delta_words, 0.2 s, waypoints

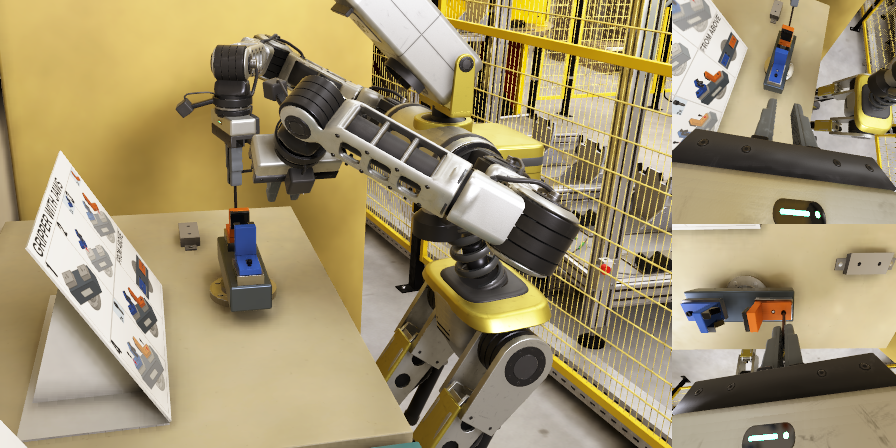R -174 422 1326, 0 100 0, -44 0 90, 4. L -65 339 1011, -20 71 67, 96 0 29, 22. Base. Camera 611, 1 36 93, 100 -3 0

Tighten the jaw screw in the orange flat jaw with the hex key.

R down 5 close 4 L right 0
